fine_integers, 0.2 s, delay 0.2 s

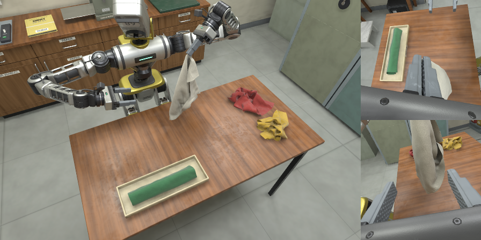R 336 -153 1126, 4 97 -24, 100 -4 0, 76. L 367 128 1297, 17 -76 -63, -93 9 -36, 2. Base. Camera 1115 -266 1845, -59 28 -76, 42 91 1
33629,-15273,112627,-14166,-13605,-11187,7599,36707,12794,129744,15550,-20226,11001,165,0,0,0

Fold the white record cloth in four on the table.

32198,-12230,114819,-13669,-12800,-11897,7299,36698,12781,129715,20425,-12319,7907,0,12,1,-1
